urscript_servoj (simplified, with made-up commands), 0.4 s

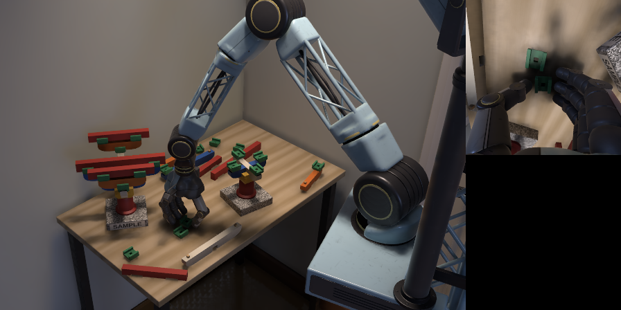R joints 18 43 18 114 -28 26 27, 649 -35 31, 0 0 -100, 99 -11 0, 43, tips 0 -34 176, 30 32 178, 0 32 178, -30 32 178. Torso joints 469. Camera -102 1186 1226, 36 -74 -56, -89 -45 1
servoj([0.3095, 0.7567, 0.3105, 1.9972, -0.4951, 0.4604, 0.4778])
rq_move(183)
set_thumb([0.000, -0.034, 0.176])
set_index([0.030, 0.032, 0.178])
set_middle([0.000, 0.032, 0.178])
set_ring([-0.030, 0.032, 0.178])
set_torso([0.469])

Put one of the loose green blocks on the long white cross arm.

servoj([0.3079, 0.7561, 0.3088, 1.9982, -0.4959, 0.4581, 0.4793])
rq_move(219)
set_thumb([0.000, -0.020, 0.175])
set_middle([0.000, 0.022, 0.177])
set_ring([-0.030, 0.031, 0.178])
